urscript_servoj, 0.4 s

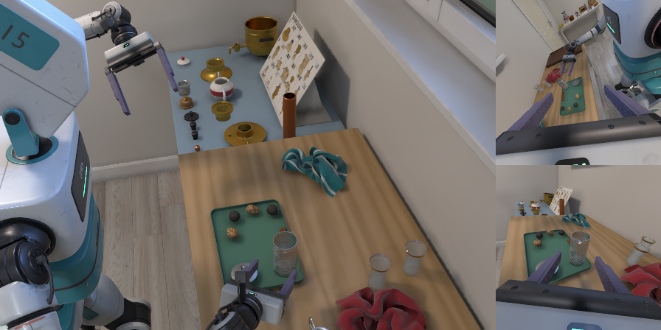R joints 22 50 -29 105 -85 41 -45, 532 -130 91, 48 79 -39, 85 -52 0, 84. L joints 74 112 -50 121 -23 76 -82, 296 278 347, 24 -81 -54, -94 -6 -33, 128. Torso joints 325. Base. Camera 386 -878 1053, 10 76 -64, 98 -17 -4
servoj([0.3797, 0.8706, -0.5114, 1.8371, -1.4766, 0.7167, -0.7888]) # right
rq_move(88) # right
servoj([1.2896, 1.9635, -0.8796, 2.1106, -0.3987, 1.3298, -1.4230]) # left
rq_move(0) # left
set_torso([0.325])
set_base([0.000, 0.000, 0.0000])

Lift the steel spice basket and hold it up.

servoj([0.3889, 0.8516, -0.5298, 1.8224, -1.5014, 0.7101, -0.7823]) # right
